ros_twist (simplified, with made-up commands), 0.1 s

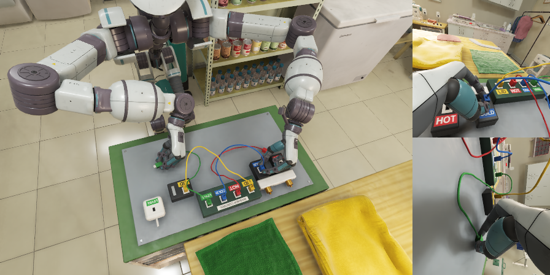R 672 -175 26, 8 -73 -68, 99 10 0, 4, tips 21 40 153, 24 74 154, 9 55 80. L 846 199 58, -1 -69 -73, -100 2 -1, 3, tips 28 -42 152, 31 -74 155, 9 -56 79. Base. Camera 1080 -190 840, -48 24 -85, 37 93 5

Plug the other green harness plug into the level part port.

right_twist: {linear: {x: 0.000, y: 0.000, z: 0.000}, angular: {x: 0.00, y: 0.00, z: 0.00}}
right_gripper: {position: 0.000}
right_thumb: {thumb_x: 0.001, thumb_y: 0.013, thumb_z: -0.002}
right_index: {index_x: 0.001, index_y: -0.009, index_z: -0.002}
right_middle: {middle_x: 0.000, middle_y: 0.000, middle_z: 0.000}
left_twist: {linear: {x: 0.000, y: 0.000, z: 0.000}, angular: {x: 0.00, y: 0.00, z: 0.00}}
left_gripper: {position: 0.000}
left_thumb: {thumb_x: 0.000, thumb_y: 0.000, thumb_z: 0.000}
left_index: {index_x: 0.000, index_y: 0.000, index_z: 0.000}
left_middle: {middle_x: 0.000, middle_y: 0.000, middle_z: 0.000}
cmd_vel: {linear: {x: 0.000, y: 0.000}, angular: {z: 0.00}}
